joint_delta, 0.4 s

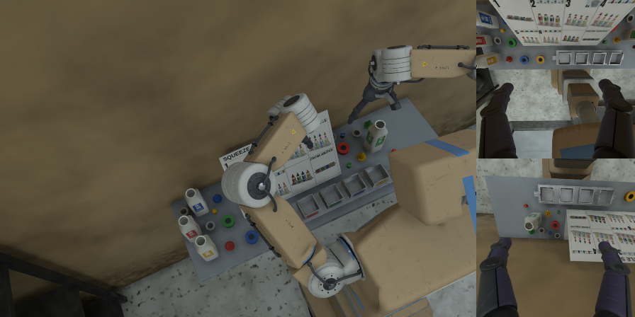R joints 132 1 -112 78 -81 45 72, 396 -102 1196, 0 0 -100, 0 100 0, 126, tips 0 -74 146, 0 74 147. L joints 140 21 -113 98 -81 45 -106, 364 198 1218, 0 -1 -100, 4 -100 1, 126, tips 0 73 146, 0 -73 147. Torso joints 581. Base. Camera -113 416 2286, 45 -7 -89, -40 -91 -13

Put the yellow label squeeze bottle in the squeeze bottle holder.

R558678421757625457585500i500500500 L527682393642596426660468t500484500i500521500 B500500500
